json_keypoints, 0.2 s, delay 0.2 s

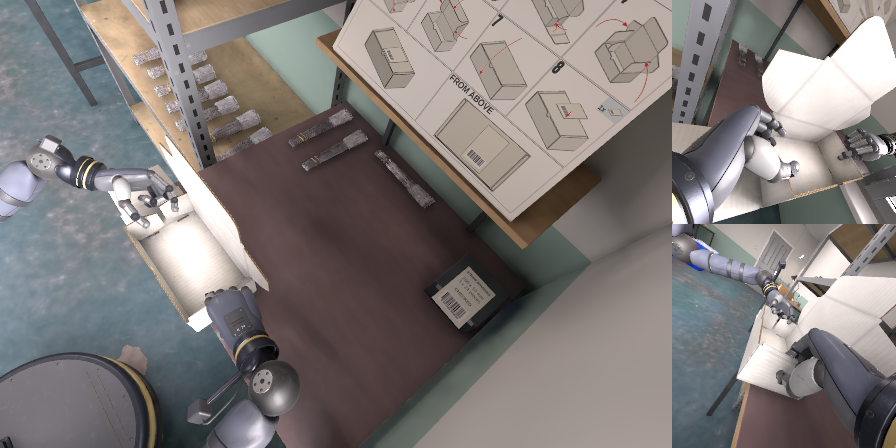R 583 -107 836, -1 47 -88, 10 88 47, 0, tips 14 40 121, 16 58 124, 7 45 63, -10 43 56, -22 42 51. L 585 121 854, 5 -96 -29, -100 -7 5, 29, tips 15 -15 124, 15 -76 125, 6 -43 75, -10 -41 66, -21 -39 60. Base. Camera 582 -326 1528, 37 30 -88, 79 -61 13
{"right": {"points": [584.5, -163.2, 941.7, 582.2, -115.8, 831.1, 584.2, -98.2, 840.4], "thumb": [13.6, 40.0, 121.4], "index": [16.1, 58.5, 124.0], "middle": [6.8, 45.0, 62.9], "ring": [-10.0, 43.0, 55.9], "little": [-21.8, 42.0, 51.0]}, "left": {"points": [578.6, 236.3, 888.2, 559.9, 119.8, 855.1, 609.1, 123.1, 852.4], "thumb": [15.4, -15.1, 124.3], "index": [15.2, -75.8, 124.9], "middle": [5.8, -43.0, 74.5], "ring": [-9.7, -40.6, 66.2], "little": [-21.2, -39.2, 59.8]}, "base": [0.0, 0.0, 0.000]}

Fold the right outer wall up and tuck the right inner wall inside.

{"right": {"points": [586.3, -182.1, 928.7, 583.4, -114.8, 829.0, 585.5, -99.2, 841.4], "thumb": [19.3, 66.1, 108.3], "index": [22.2, 27.5, 107.0], "middle": [6.7, 45.2, 63.7], "ring": [-10.2, 43.2, 56.3], "little": [-21.5, 42.0, 51.1]}, "left": {"points": [578.8, 236.0, 879.5, 558.3, 119.5, 846.8, 609.9, 122.9, 843.3], "thumb": [10.4, -15.0, 124.1], "index": [13.3, -80.3, 125.1], "middle": [5.7, -43.2, 75.0], "ring": [-9.8, -40.9, 66.2], "little": [-21.4, -39.2, 59.4]}}
